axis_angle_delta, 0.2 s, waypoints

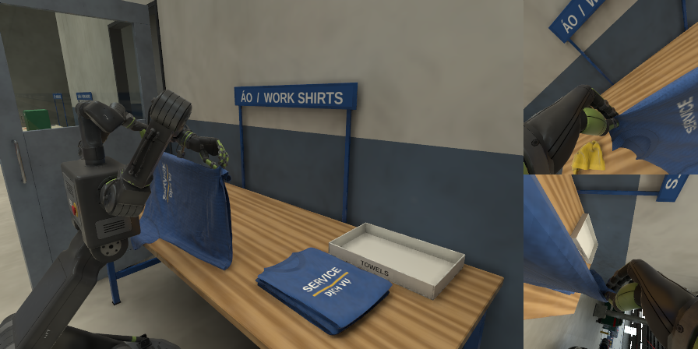R 336 -279 362, -16 -79 -59, 96 -26 9, 0, tips 13 43 123, 20 58 126, 4 58 126, -13 49 121, -28 52 109. L 335 300 362, 18 -1 -98, -98 -1 -18, 0, tips 15 -37 126, 21 -51 126, 5 -51 127, -12 -47 122, -28 -49 109. Base. Camera -212 -1179 619, 61 75 -26, 77 -64 -3

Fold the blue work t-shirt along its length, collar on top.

right position: -0.1 0.0 0.0; rotation: -0.66 -0.49 0.57 0.1; gripper: 0.0; thumb: 0.6 3.2 -1.7; index: 0.0 -2.3 -1.0; middle: 0.1 -1.2 -0.6; ring: 0.0 0.0 0.0; little: 0.0 0.0 0.0
left position: -0.1 0.0 0.1; rotation: 0.44 -0.88 0.19 0.1; gripper: 0.0; thumb: 0.5 -4.2 -2.3; index: -0.3 2.3 -1.1; middle: 0.0 1.4 -0.7; ring: 0.0 0.0 0.0; little: 0.0 -0.1 0.0
base: 0.0 0.0 0.0
